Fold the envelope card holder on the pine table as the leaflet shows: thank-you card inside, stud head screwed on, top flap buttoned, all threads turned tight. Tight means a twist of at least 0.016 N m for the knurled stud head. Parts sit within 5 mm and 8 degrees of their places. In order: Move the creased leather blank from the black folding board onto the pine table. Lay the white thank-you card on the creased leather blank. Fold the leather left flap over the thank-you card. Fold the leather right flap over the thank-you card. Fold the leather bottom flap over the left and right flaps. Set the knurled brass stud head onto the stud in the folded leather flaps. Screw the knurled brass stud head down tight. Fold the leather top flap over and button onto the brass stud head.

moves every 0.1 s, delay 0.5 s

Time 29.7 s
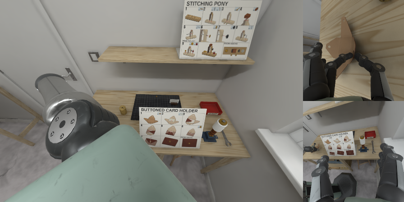C548 R608577240485545588598515509126t500425645i523574647m500574647r477574647e577530112 L416682348459570558580558487009t500515644i523414642m500488646r477414642e400570332 E548547

L500501500e496503495
L500501500e494504492
L500501500e494504492
L500501501e495503493
L501501502e495503493
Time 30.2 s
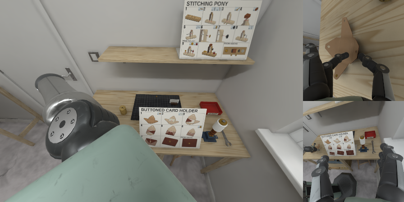C548 R608577240485545588598515509126t500425645i523574647m500574647r477574647e577530112 L416682348459570558580558487023t500521645i523406636m500481646r477406636e400570332 E548547

L505500503e496504494
L510498505e497506494
L515494508e496507492
L517490510e494506490
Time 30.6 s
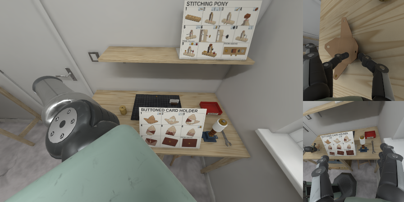C548 R608577240485545588598515509126t500425645i523574647m500574647r477574647e577530112 L416683348459570558580558487022t500521645i523405636m500481646r477406636e398571329 E548547

L515482511e493504488
L514478510499501500500e490508480
L513483508498504499500e483515461
L510489506498507499500e479524440
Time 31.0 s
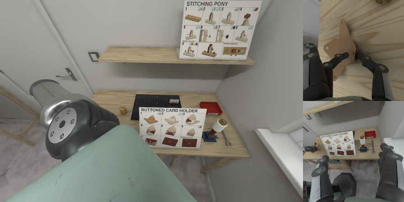C548 R608577240485545588598515509126t500425645i523574647m500574647r477574647e577530112 L418683350459570558580558487022t500521645i523405636m500481646r477406636e396573326 E548547

L508491506499508499500e483531424
L508491507499509499500e491531414
L509491508498512499500e499525413
L511491508497514499500e505517427
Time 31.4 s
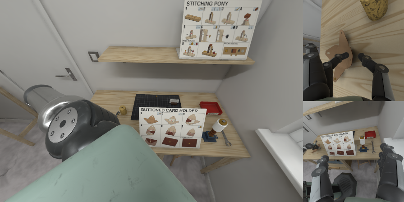C548 R608577240485545588598516509126t500425645i523574647m500574647r477574647e576530112 L427675355460571558580558485022t500521645i523405636m500481646r477406636e390578314 E548547

L512492507496515499500e507509448
L513493507496516499500e506504467
L514493508495518499500e503502484
L514492509495520499500e499498498
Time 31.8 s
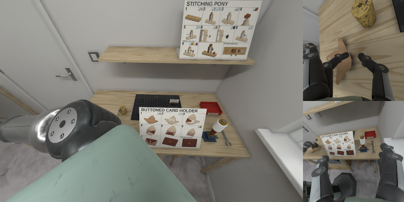C548 R608577240485545588598515509126t500425645i523574647m500574647r477574647e577530112 L431672358467573560579556476022t500521645i523405636m500481646r477406636e385589288 E548547

L512493509496523501500e499499501
L512494508497525504500e502503500
L511494508497526505500e503506502
L511494510497526504500e503508507
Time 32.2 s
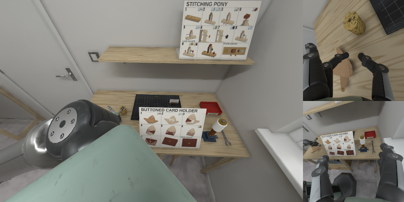C548 R608577240485545588598515509126t500425645i523574647m500574647r477574647e577530112 L436668361480576562572554456022t500521645i523405636m500481646r477406636e387594265 E548547

L511494510497526504500e502509511
L511494511498526504500e503510515
L511494511498526504500e504511518
L511495510498526504500e506513521
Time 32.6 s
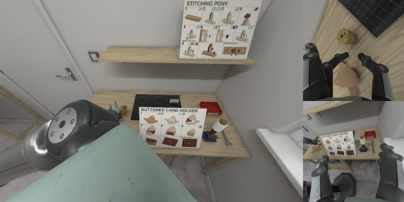C548 R608577240485545588598515509126t500425645i523574647m500574647r477574647e577530112 L442665365498579561551553432022t500521645i523405636m500481646r477406636e388594264 E548547

L512496511499526504500e509516522
L514497512501525503500e510516522
L518499513503525500500e507511519
L521501514506525498500
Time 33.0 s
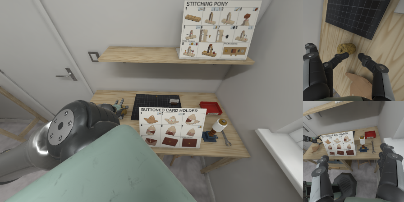C548 R608577240485545588598516509126t500425645i523574647m500574647r477574647e577530112 L447662369516582555517553417022t500521645i523405636m500481646r477406636e389598268 E548547

L523502515507524497500
L523503515507524497500
L523503515508525497500
L523504515508525497500
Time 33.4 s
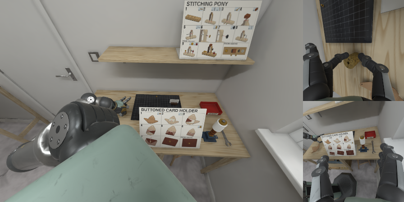C548 R608577240485545588598515509126t500425645i523574647m500574647r477574647e577530112 L453660374531583546481553417022t500521645i523405636m500481646r477406636e393605277 E548547

L523504515507525497500
L524504515507525497500
L524504515507525497500
L524503515508525497500
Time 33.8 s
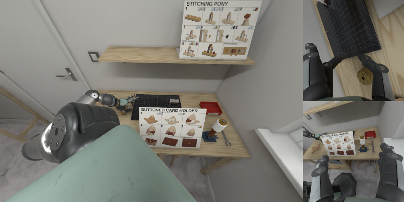C548 R608577240485545588598515509126t500425645i523574647m500574647r477574647e577530112 L463661380550578538454561435022t500521645i523405636m500481646r477406636e394606286 E548547

L524503515508524497500
L524503514507524497500
L523502514507523498500
L522502513507522498500
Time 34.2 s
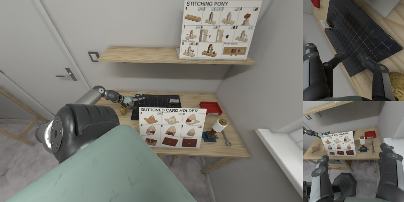C548 R608577240485545588598515509126t500425645i523574647m500574647r477574647e577530112 L474663386566572524438569464022t500521645i523405636m500481646r477406636e397604301 E548547

L518502510506519498500
L514502508504515498500
L512502506503512499500
L509500505503509499500
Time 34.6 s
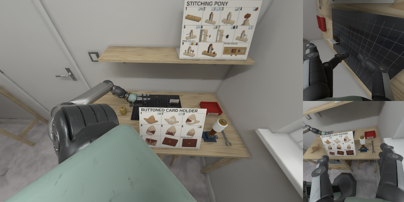C548 R608577240485545588598515509126t500425645i523574647m500574647r477574647e577530112 L485664392575566505434575497022t500521645i523405636m500481646r477406636e403598321 E548547

L506500502502506500500
L503500499501503500500
L501499499
hold
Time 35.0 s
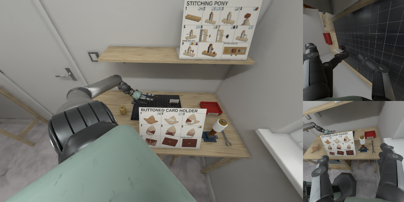C548 R608577240485545588598516509126t500425645i523574647m500574647r477574647e576530111 L494666397576564488440576524022t500521645i523405636m500481646r477406636e418590341 E548547

hold
hold
hold
hold
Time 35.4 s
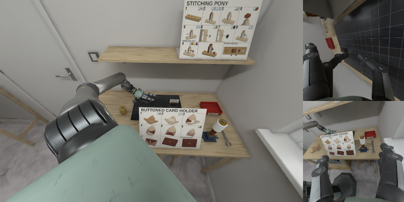C548 R608577240485545588598516509126t500425645i523574647m500574647r477574647e576530111 L496666399575564484442576530022t500521645i523405636m500481646r477406636e422590343 E548547

L499498498
hold
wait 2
L503499500502502500500
L508499501505505500500
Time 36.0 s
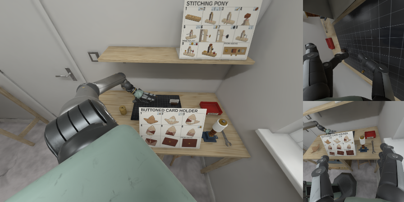C548 R608577240485545588598515509126t500425645i523574647m500574647r477574647e576530111 L496666399575564484442576530022t500521645i523405636m500481646r477406636e422590344 E548547

L515498503510508501500
L522497505514511501500
L528497507518515501500
L531497507520517502500i500492493r500492493
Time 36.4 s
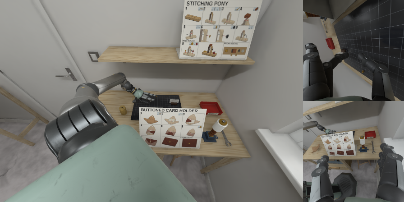C548 R608577240485545588598515509126t500425645i523574647m500574647r477574647e576530111 L496665399575564484442576530022t500521645i523405636m500481646r477406636e422590343 E548547

L532497507520517502500i500495496r500495496
L532498507521517501500
L531498508521517501500i500496497r500496497
L531497508521517501500i500496496r500496496
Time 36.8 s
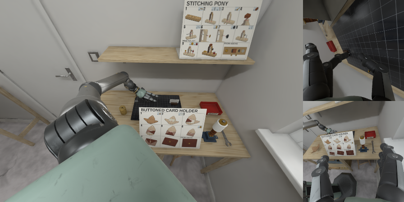C548 R608577240485545588598515509126t500425645i523574647m500574647r477574647e576530111 L504665401572567484447568551022t500521645i523405636m500481646r477406636e427589347 E548547

L531497508521517502500i500496496r500496496
L531498506520516502500
L528498505516514501500
L524499504513511501500
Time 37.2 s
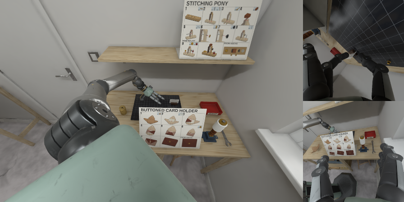C548 R608577240485545588598516509126t500425645i523574647m500574647r477574647e576530111 L517665404567573488464546581022t500521645i523402633m500481646r477402633e436590351 E548547

L523500504510508500500
L523502503508506500500
L523502503507506501500
L523501503507505501500
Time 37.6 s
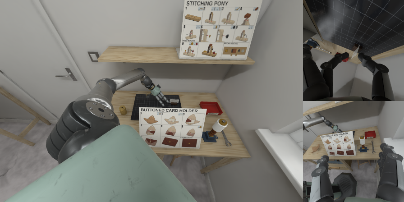C548 R608577240485545588598516509126t500425645i523574647m500574647r477574647e576530111 L529664408563577494484521596022t500521645i523398630m500481646r477398630e442590353 E548547

L518501502506504500500
L512501501504503500500
L506500500
hold
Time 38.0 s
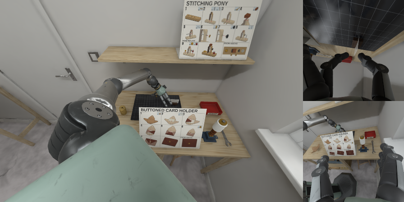C548 R608577240485545588598516509126t500425645i523574647m500574647r477574647e576529111 L540665410562578498498505600022t500521645i523397629m500481646r477397629e450590354 E548547

hold
hold
hold
L499503499t500498500m500502501
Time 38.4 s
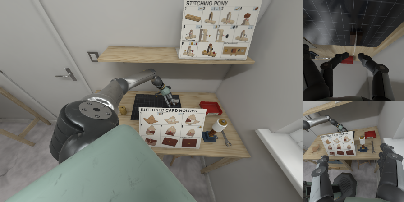C548 R608577240485545588598516509126t500425645i523574647m500574647r477574647e575529111 L548666411562579500505496600022t500521645i523397629m500481646r477397629e457591355 E548547

L499508500t500496499i500501501m500504499r500501501
L501512500t500498500i500500501m500501500r500500501
L504514500t500496500m500503500
L506512500t500499500m500501500
L505508500t500495498i500502502m500507498r500502502
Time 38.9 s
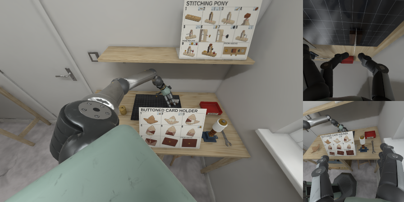C548 R608577240485545588598516509126t500425645i523574647m500574647r477574647e576529111 L549666411562579500505496600022t500521645i523397629m500481646r477397629e458591355 E548547

L502503499t500498500i500499499m500502500r500499499
Lt500498500m500502500
L499499499t500496499i500501500m500505499r500501500
Lt500499501i500499498m500501501r500498498
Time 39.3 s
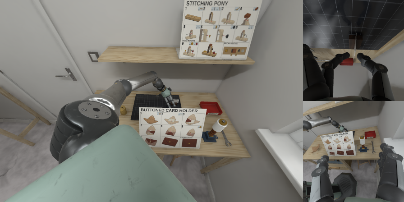C548 R608577240485545588598516509126t500425645i523574647m500574647r477574647e576529111 L550672412562579500505496600016t500518645i523398629m500483646r477398630e462593355 E548547

Lt500496501m500503501
Lt500497501m500502501
Lt500495500m500504500
Lt500494500m500505500
